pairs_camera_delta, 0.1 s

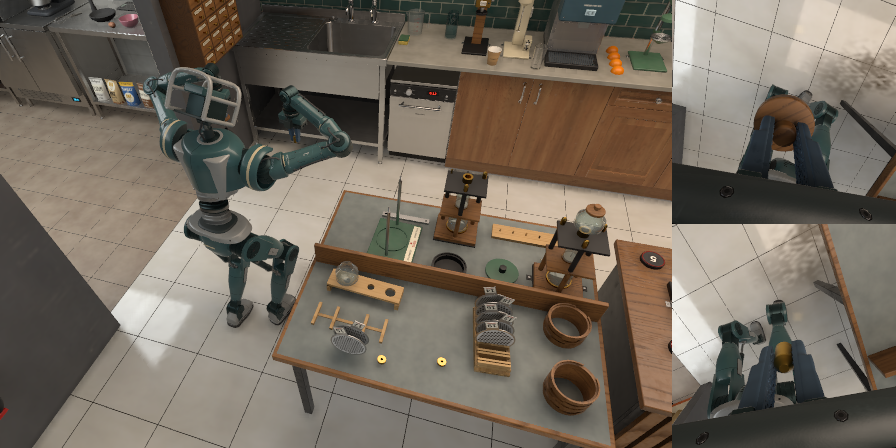R -176 -372 1873, 5 68 73, 87 33 -36, 17. L -528 -511 2011, 6 68 73, 97 13 -20, 20. Base. Camera 1480, -5 -69 -73

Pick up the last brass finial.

R: position x=+0 y=+0 z=+0 grip=-17 | L: position x=+0 y=+0 z=+0 grip=-12 | base forward=+49 left=+11 turn_left=-1.5
